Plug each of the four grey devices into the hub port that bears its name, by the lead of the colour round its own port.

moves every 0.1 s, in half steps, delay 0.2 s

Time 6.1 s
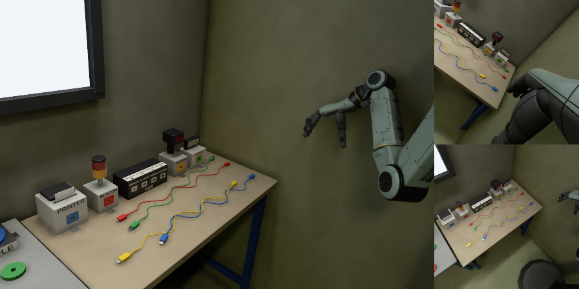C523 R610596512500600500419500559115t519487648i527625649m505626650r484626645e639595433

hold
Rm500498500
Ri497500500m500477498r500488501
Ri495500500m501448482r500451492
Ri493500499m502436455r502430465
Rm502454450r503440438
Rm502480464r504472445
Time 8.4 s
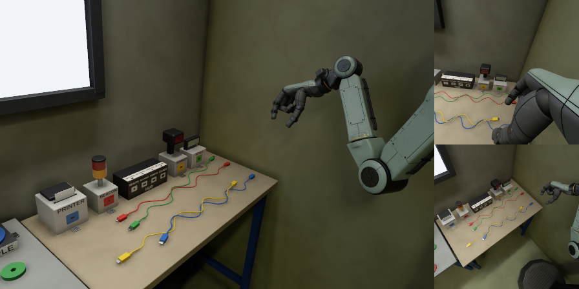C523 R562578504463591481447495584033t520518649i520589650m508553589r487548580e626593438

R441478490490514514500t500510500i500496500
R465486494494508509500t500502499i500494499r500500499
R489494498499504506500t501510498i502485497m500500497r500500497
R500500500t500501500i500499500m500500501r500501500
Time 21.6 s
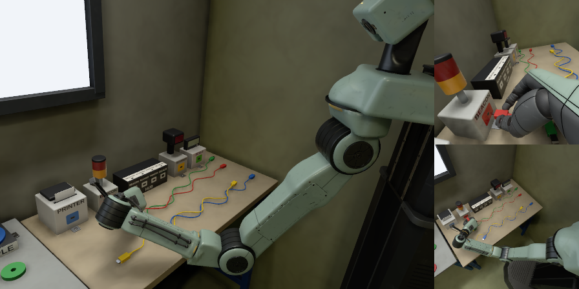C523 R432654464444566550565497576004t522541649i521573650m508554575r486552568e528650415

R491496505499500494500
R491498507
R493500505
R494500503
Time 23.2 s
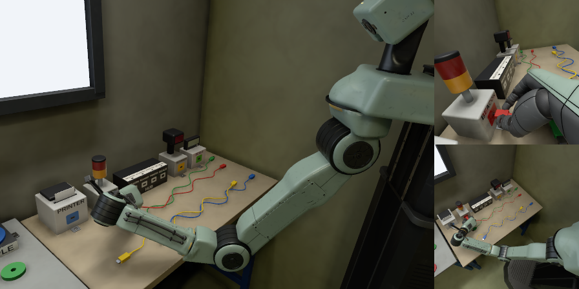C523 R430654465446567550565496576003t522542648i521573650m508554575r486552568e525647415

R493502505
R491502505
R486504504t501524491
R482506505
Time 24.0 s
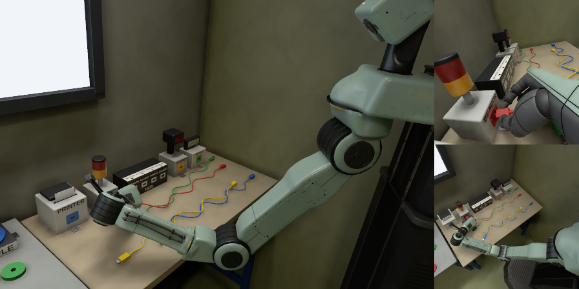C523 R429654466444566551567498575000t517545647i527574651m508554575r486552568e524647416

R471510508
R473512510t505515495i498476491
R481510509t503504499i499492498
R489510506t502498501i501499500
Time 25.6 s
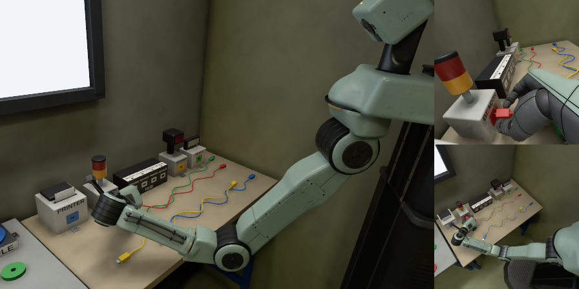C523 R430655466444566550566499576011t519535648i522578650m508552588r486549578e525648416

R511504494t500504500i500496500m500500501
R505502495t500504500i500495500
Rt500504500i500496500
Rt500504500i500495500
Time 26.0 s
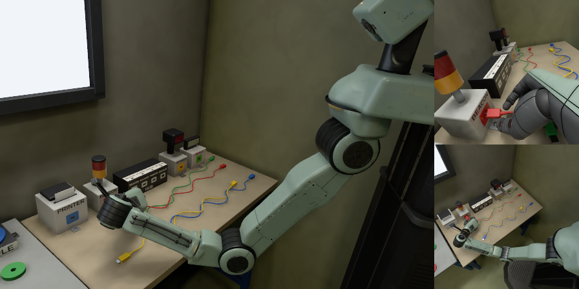C523 R433656465444567550565498576007t519538649i521575650m508552589r486549579e528650415

Rt500504500i501495500
R496498501t500504500i501495500
R492496499t500504500i501495500
R488496498i500496499
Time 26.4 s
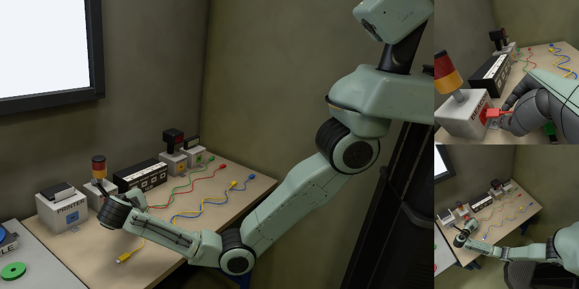C523 R433656464445567550565498576000t519542649i521570650m508552590r486549579e528650415

R486498502t502511497i502487496m500500497r500500498
R482498505t503518493i504479491m500499496r500500496
R479500507t504522491i505474489
R477502509i504475490m500500496r500500497
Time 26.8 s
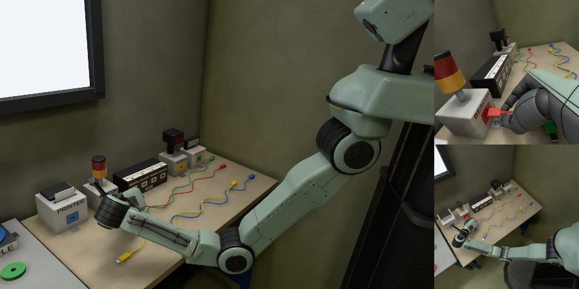C523 R432655464445567550566498575000t518546648i521570651m508552588r486549578e527649415

R479498507i504476491m500500496r500500497
R475494510m500500496r500500497
Rm500500496r500501497
R483502508m500500496r500501497
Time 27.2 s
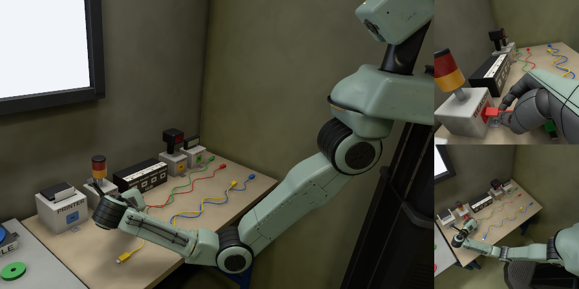C523 R432655464446567550567498574000t519548647i524568650m508552583r486549574e526648415

R493502505
R499502504t504516494i504479491m500500499
R503502504t503504498i502492496m500500503r500499503
R503498504t502490501i499507499m500500506r500499507
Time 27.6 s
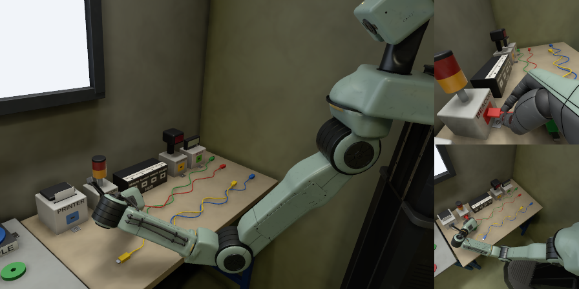C523 R432655464445567550566498575000t518548647i522567650m508552579r486550570e525648415

R500492502t501486501i498512500m500500505r500499507
R500484502t502486501i498514501r500500506
R498478502t501490501i499509501m500500503
R496482503t500497500i499502500r500500502
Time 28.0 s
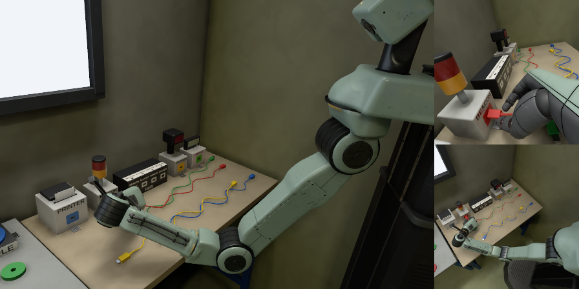C523 R432654464445567550566498575007t519537648i521575649m508552584r486549577e526649415

Rt500501500i500499500m500500503
Rm499500503
R500500500
Rm500501502
R507488495m500501501
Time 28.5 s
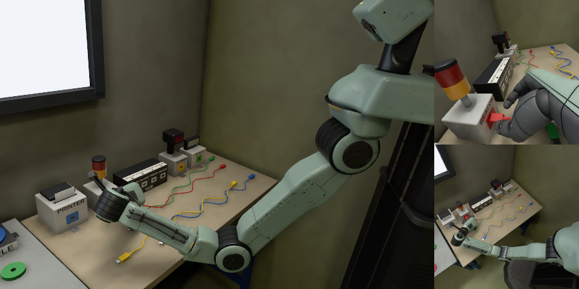C523 R431651465445567550565498576014t520533649i520580650m508551588r486549580e525648415

R520468487500498500500
R530462484500490500500
R536472487500478500500
R537486493500470500500
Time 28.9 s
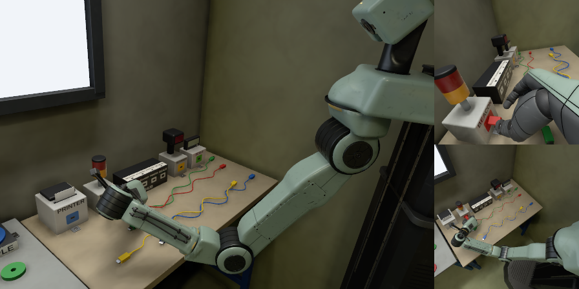C523 R434647463444567548564498577014t520533649i521579650m508552589r486549580e526649415

R534496497500466502500
R530502500500464502500
R528504500500464500500
R526504500502464500500
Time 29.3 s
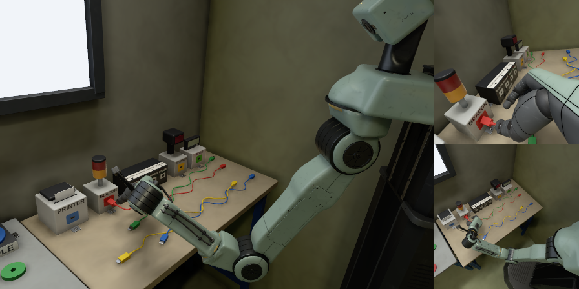C523 R442644460433567533544499590014t520533649i521579650m508552589r486549580e538656416

R523504503502464500500
R519504507500464500500
R516506510500464500500
R514506510500464502500
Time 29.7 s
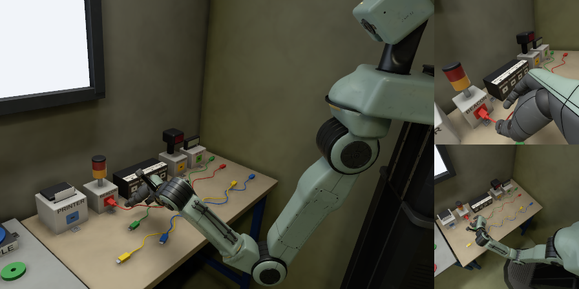C523 R447645460427567514517498599014t520533649i521579650m508552589r486549580e553662419

R510506513498464502500
R508506515500464500500
R508508515500464500500
R506508513500464500500
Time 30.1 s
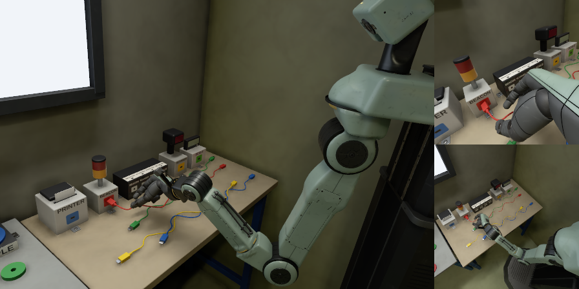C523 R449646462426567492489499599014t520533649i521579650m508552589r486549580e564665422

R506508513500464500500
R506508513500462500500
R506508515500462500500
R506510513498464500500
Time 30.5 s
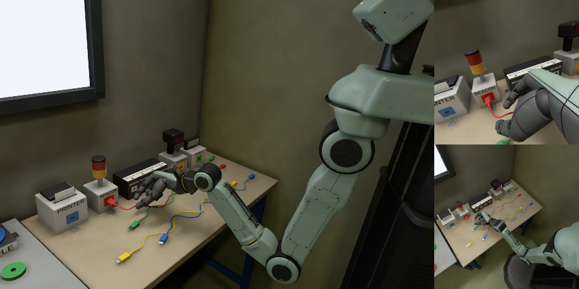C523 R451648464431567472461498592014t520533649i521579650m508552589r486549580e568665425

R508514511498464500500
R510518511500464502500
R509522509500464500500
R509526507500464500500
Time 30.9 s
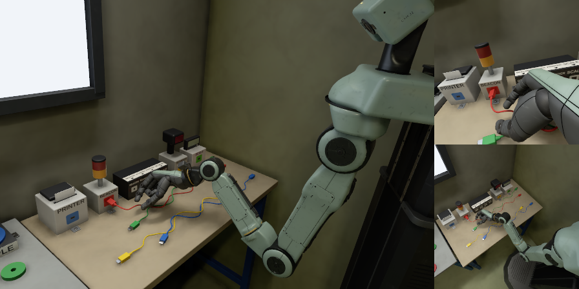C523 R453651466442567454437499577014t520533649i521579650m508552589r486549580e567665430

R511526507500464500500
R511524507500468500500
R507520505500474500500
R505512503500484500500
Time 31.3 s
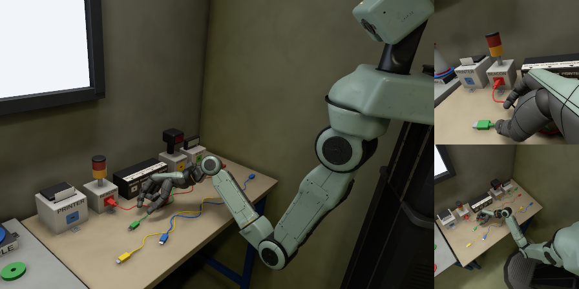C523 R456657467457567439418498557014t520533649i521579650m508552589r486549580e564663436

R502506502
hold
hold
R492502483
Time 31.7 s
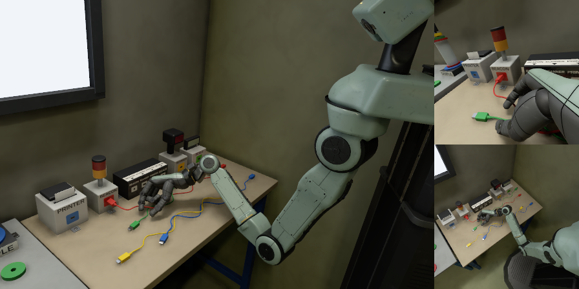C523 R457659467463567435413498548014t520533649i521579650m508552589r486549580e563662439

R483506466
R477508455
R477508453
R482512462
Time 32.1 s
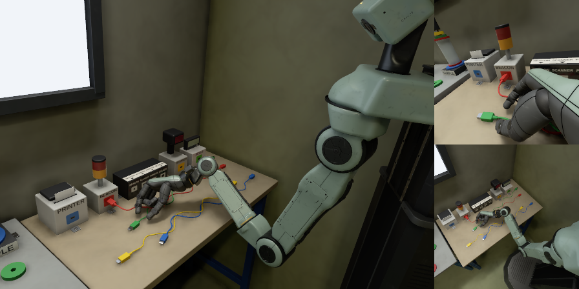C523 R455660462463567435413498548014t520533649i521579650m508552589r486549580e563663438

R489514477500502500500t500502500i500499500
R494510489t500505500i500496500
R497506496i500496500
Rt499504500i500495500
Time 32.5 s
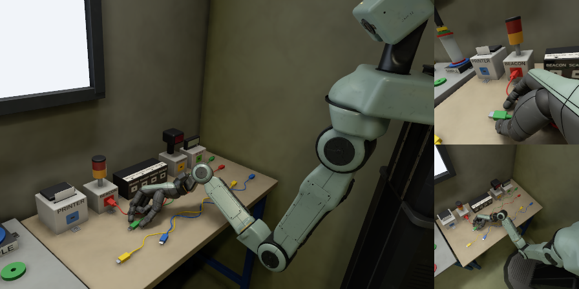C523 R451662455462567436413498549012t520534649i521579650m508552589r486549580e563663434

R500506500t498504500i500495500
Rt498504500i501495500
R500504500t498505500i501495500
R500502500t498505499i501495499
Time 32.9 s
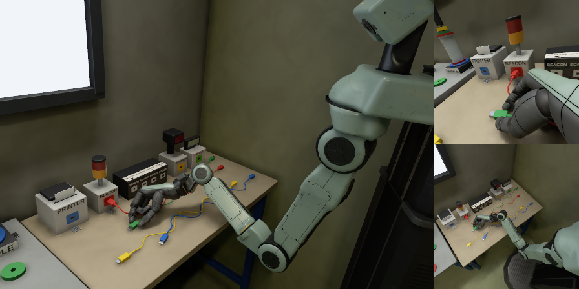C523 R451662455462567436413498549006t522538649i521573650m508552590r486549580e564664434

R500498500t499513496i502488496m500500497r500500497
R500490500t500520493i503481493m500500496r500500496
R500480500t500518494i503483494
R500476500t500512497i502489497m500500496r500500497
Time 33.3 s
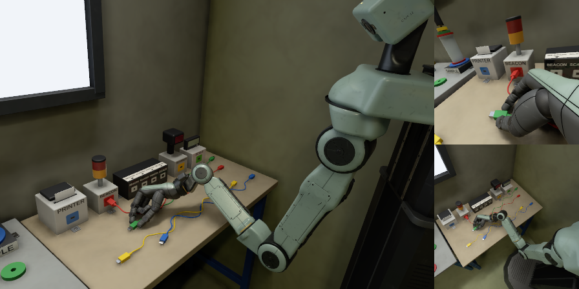C523 R451662455463567436413499549003t521539649i522571650m508553588r486549578e564664434

R500478500t500509498i501490498m500500496r500500497
R500486500m500500496r500500497
Rt500510497i501490497m500500496r500501497
Rt500511497i501489496m500500496r500501497
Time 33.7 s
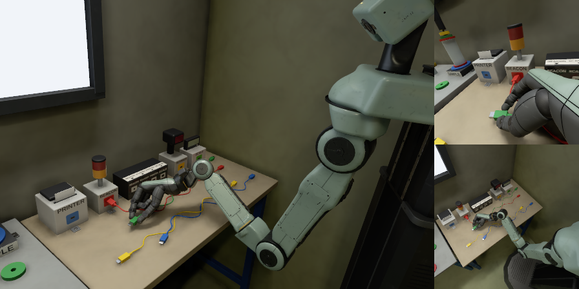C523 R451657455462567436413498549003t520540649i522572651m508553583r487549574e562663435

hold
R500498502i502489497m500500497r500501497
R505496509500508500500
R511492519500518500500m500501498r500501498
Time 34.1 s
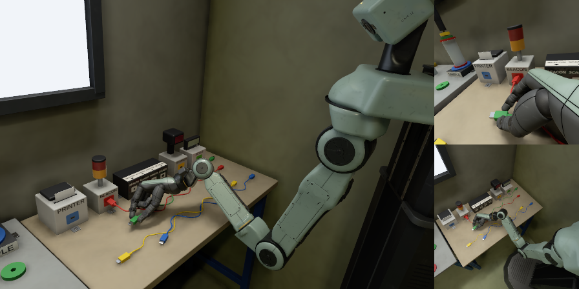C523 R451657455462567436413498549003t520539649i521571651m508553579r486550571e562663435

R518488524500526500500
R520486529500532500500m500501499r500501499
R521486531500534500500t501512497i501488496
R521486531500532500500t501514496i501486495
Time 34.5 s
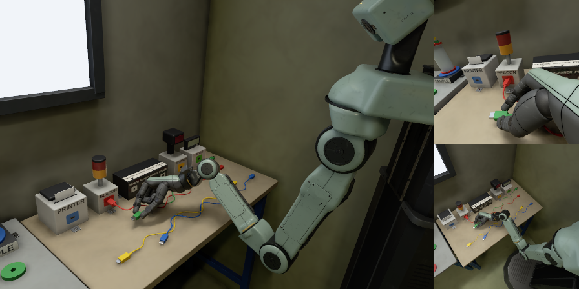C523 R454655460453567442422498562004t519539649i522571651m508554576r486551568e565664433

R521486531500532500500t501516496i502485495
R521488531500534500500t502518495i503483495
R523490531500534500500t502520494i503482494
R523490533502534500500t502521493i504479492
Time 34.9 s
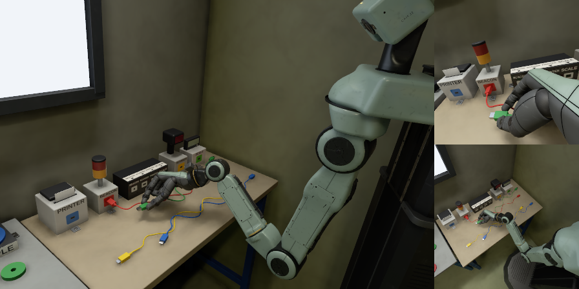C523 R458652468440567456440499580004t519539649i521571651m508554576r486552568e570665429

R521494533502532500500
R519498534500532500500
R521498535500534500500
R521498535500534500500
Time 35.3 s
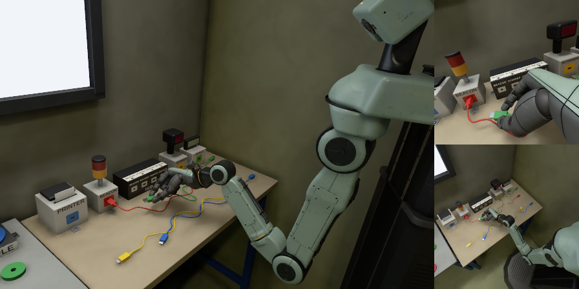C523 R462650476430567473462498593003t519540649i523571651m508554576r486552568e574666426

R521498533500532500500
R521498533502532500500
R519498536502534500500
R519498534500534498500
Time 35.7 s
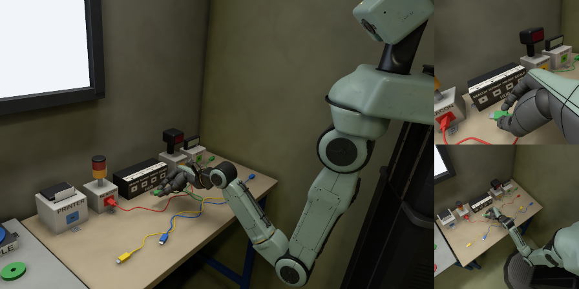C523 R467650485426566492487498599003t519540649i523571651m508554576r486552568e575666424

R519500536500534498500t503518494i502483494
R519500536500534500500t503520493i502481493
R519498536500532500500t503521493i502480493
R519498534500532500500
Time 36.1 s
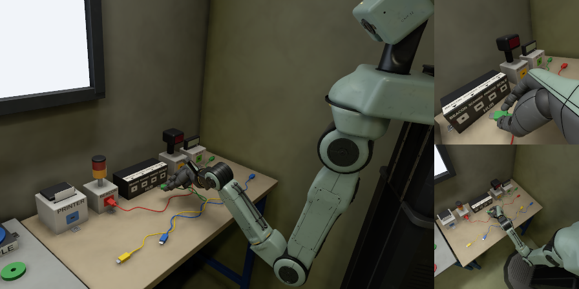C523 R472649494426567511513498599003t519540649i523571651m508554576r486552568e574666424

R519498534502534500500
R517498536502534498500
R511502535500532498500
R503506532500530500500
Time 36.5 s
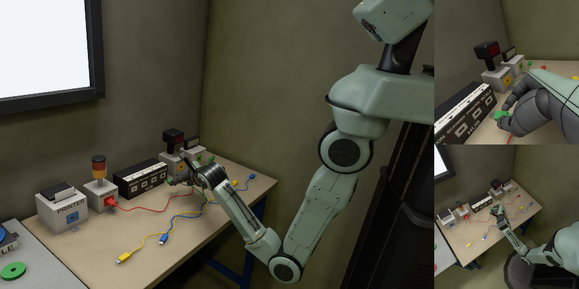C523 R476649502431566530538498592003t519540649i522571651m508554576r486552568e570666425

R490512530500526500500t501515496i502485495r500500499
R479516525500522500500t501511498i501489497m500500499
R473520522500518500500t501511497
R472520518500516500500
